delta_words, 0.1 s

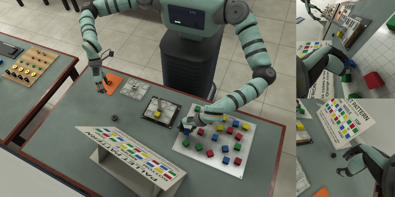R -304 860 662, 15 99 -1, -11 0 -99, 38, tips 13 14 104, 18 65 105, 3 64 105. L 79 971 457, -7 98 -20, 94 -1 -35, 18, tips 15 -24 104, 17 -55 105, 4 -54 105. Base. Camera 1008, -9 83 56, 99 11 0

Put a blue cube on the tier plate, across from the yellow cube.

R right 0 open 1t500500500i500500500m500500500 L left 3 up 19 away 12 tipaway 0 close 15t499477491i500515494m500509497 B500500500
